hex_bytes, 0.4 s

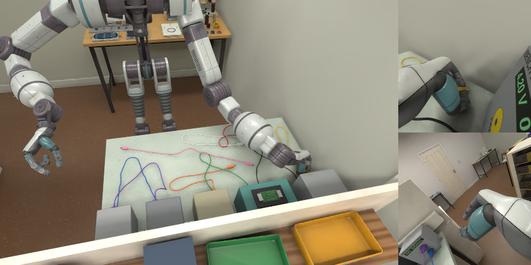R -533 782 471, 66 44 -62, -68 -1 -73, 12, tips 22 35 153, 23 80 155, 8 55 93. L 555 943 568, 48 82 -31, -54 0 -84, 2, tips 26 -40 133, 27 -71 135, 8 -54 84. Base. Camera 943, 3 76 65, 100 -4 0

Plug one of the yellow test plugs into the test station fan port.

800800800800800800E6D8008008008008008008008008007CE7FC7FD800800800F838018107FF800800800800800800800800800
